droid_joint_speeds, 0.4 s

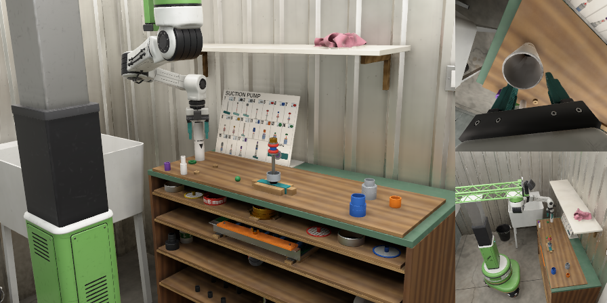R joints -82 77 104 71 -81 -73 142, 733 365 132, 0 0 -100, 71 -70 0, 59. Torso joints 551. Base. Camera -674 -1124 607, 70 66 -26, 68 -73 -3

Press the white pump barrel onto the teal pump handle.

[0.19, -0.05, -0.09, -0.44, -0.05, 0.00, 0.26, 0.38, 0.000, 0.000, 0.000, 0.000]
